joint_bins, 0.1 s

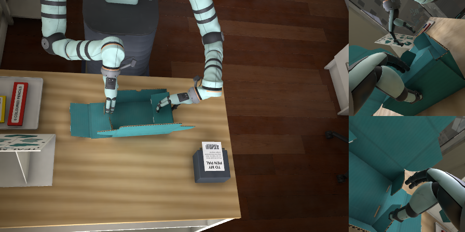R joints 46 12 -35 109 50 -134 102, 506 -39 110, 5 0 -100, 99 -11 5, 66, tips 13 0 105, 18 79 105, 3 79 105. L joints 30 32 -6 93 112 -87 -37, 513 170 70, 15 -38 -91, -20 89 -41, 55, tips 13 -6 104, 18 -70 105, 4 -77 106. Torso joints 208. Base. Camera 1066 -64 1221, -40 21 -89, 7 98 19

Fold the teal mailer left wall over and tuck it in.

128 128 128 128 128 128 128 255 127 118 126 128 137 124 128 136 126 128 128 128 128 128 128 128 169 128 128 128 128 128 128 128 128 128 128 128 128 128
